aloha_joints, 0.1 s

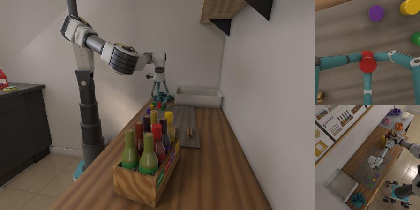R joints 60 46 -77 122 67 -92 45, 478 -152 98, 1 0 -100, 89 46 1, 24, tips 0 -17 198, 15 10 199, -17 11 199. Torso joints 487. Base. Camera 301 -1200 427, 15 94 -30, 99 -15 1
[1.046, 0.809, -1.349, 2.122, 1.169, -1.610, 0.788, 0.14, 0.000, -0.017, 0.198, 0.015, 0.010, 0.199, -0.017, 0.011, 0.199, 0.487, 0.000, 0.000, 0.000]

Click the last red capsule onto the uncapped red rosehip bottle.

[1.066, 0.959, -1.291, 2.213, 1.255, -1.626, 0.813, 0.06, 0.000, 0.008, 0.189, -0.018, -0.011, 0.182, 0.016, -0.009, 0.183, 0.487, 0.000, 0.000, 0.000]
